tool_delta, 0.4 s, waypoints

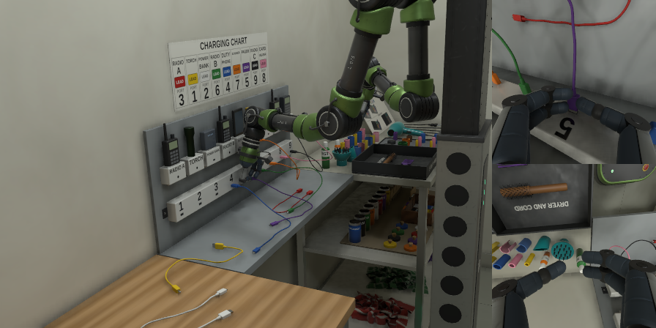R 452 428 2087, -20 97 10, -49 -1 -87, 21, tips 0 -19 129, 12 19 131, -12 19 131. L -13 548 1736, 1 90 44, -53 38 -76, 6, tips 0 11 127, 12 -10 130, -12 -14 132. Base. Camera 646, -2 27 96, 100 6 0

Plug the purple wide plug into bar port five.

R500500500500500500501t500500500i500500500m500500500 L491499500501500500494t500491495i500507496m500511493 B500500500
